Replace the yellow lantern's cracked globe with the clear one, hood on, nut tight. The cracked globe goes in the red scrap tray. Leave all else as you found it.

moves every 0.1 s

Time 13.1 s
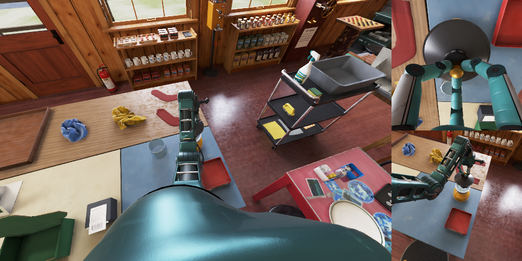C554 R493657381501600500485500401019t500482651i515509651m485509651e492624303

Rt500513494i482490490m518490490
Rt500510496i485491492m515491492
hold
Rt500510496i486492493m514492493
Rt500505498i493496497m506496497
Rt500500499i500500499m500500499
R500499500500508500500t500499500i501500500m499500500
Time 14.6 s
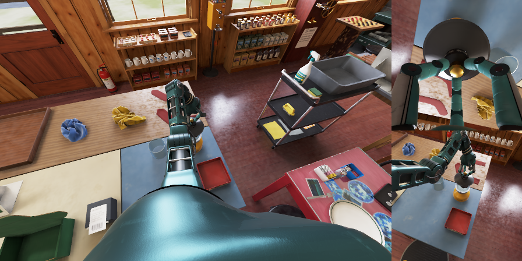C554 R493657381499600500401499489030t500477652i520512652m480512652e485609315

R500499500500544500500
R500499501500539500500
R500499500500525500500
R501500499500509500500i501500500
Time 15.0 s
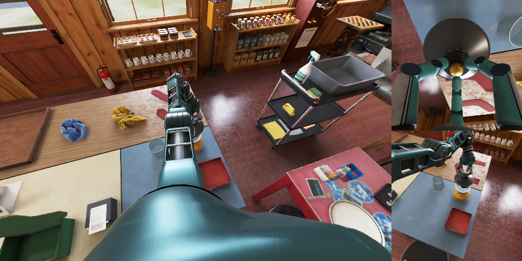C554 R493656381500600500409500543033t500475653i521512652m479512653e485594323

hold
hold
Rt500503500i499499500m502499500
Rt500506500i496498500m505497500
R499501500
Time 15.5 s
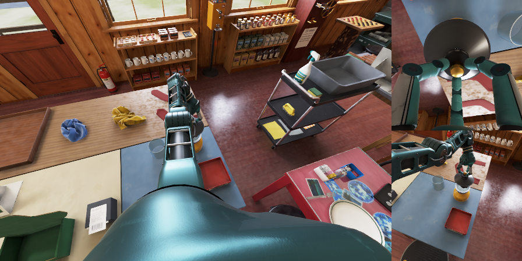C554 R493657381500600500410500544031t500477653i521512652m479512653e485594323

R499502500500497500500t500504500i496498500m504498500
R500501500500489500500t500502499i498499499m503498499
R500500500500478500500t500507497i493496497m508495496
R500501500500463500500t500505497i495497497m506496496
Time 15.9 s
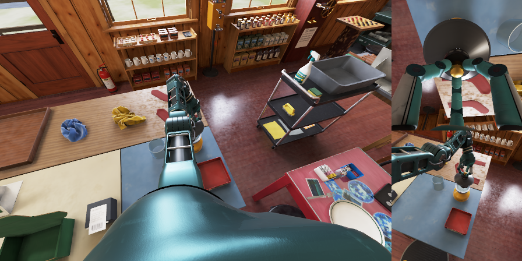C554 R493657381500600500404500528022t500481652i517510652m484509652e485600320

R500500500500451500500t500507497i492495496m508495496
R500500499500445500500t500509496i490494495m510494495
R500500499500444500500t500513494i485491492m515492492
R500500499501445500500t500515493i483490490m517490490
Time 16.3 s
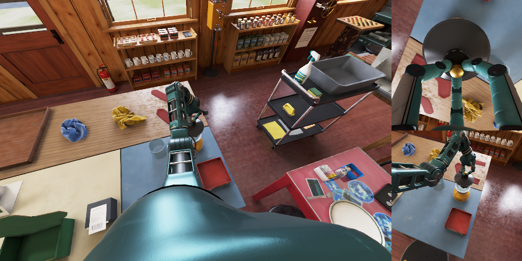C554 R493657381499600499412499452020t500482652i516509651m485509652e486616310

R500500500501445500500i483490490m518490490
R501500500500444500500m517490490
R501499500500448500500i484490491
R501499500501468500500t500514493i484490491m516491491
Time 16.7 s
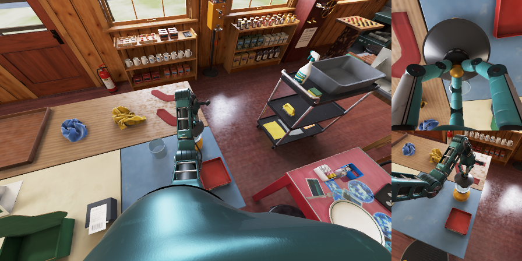C554 R493657381500600499474499403019t500482652i516509651m485509651e492624303

R501499501501488500500
Ri485491491m515491491
hold
Rt500510495i489493494m512493494
Rt500503498i496497498m504498498
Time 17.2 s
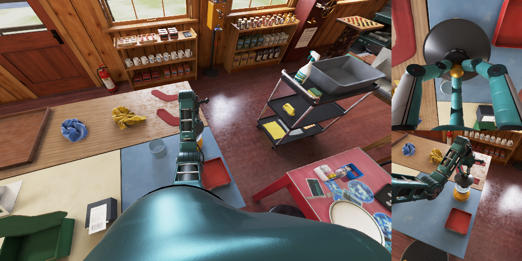C554 R493657381500600500485500401019t500482652i516509651m485509651e493625303

R501498500500503500500t500499500i501500500m499500500
R501498500500512500500t500499500
R500498500499523500500t500499500i501501500m499501500
R500499500499538500500t500498500i502501500
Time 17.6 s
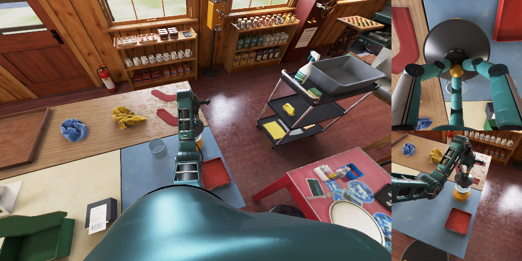C554 R493657381500600500468500405024t500480652i518510651m482510652e491624303

R500500500500550500500t500497500i503501500m499501499
R499500500500554499500t500498500
R499500500500555499500i499500500
R500500501500555500500i499500500m499501500
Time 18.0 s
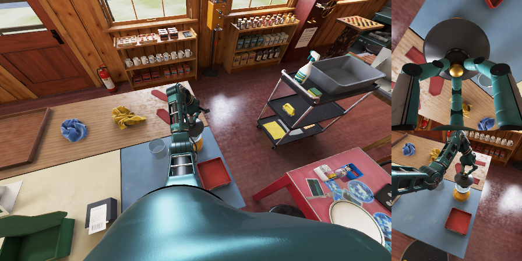C554 R493657381500600500411500455028t500477652i520511651m481511651e486616310

R500500501500555500500t500499500i500500501m498501501
R500499500499549500500i502501501m498501501
R500499500499542500500t500498501
R500500500500535500500t500499500
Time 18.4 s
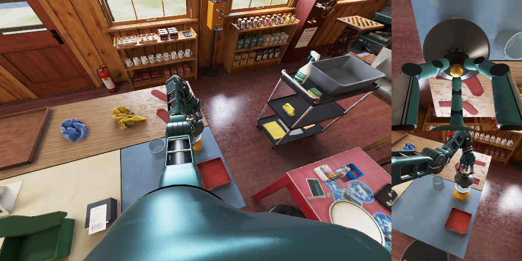C554 R493657381500600500404500527031t500476652i520512652m480512652e485600320

R500500500500520500500t500499500
hold
R500500499500501500500
R500500499
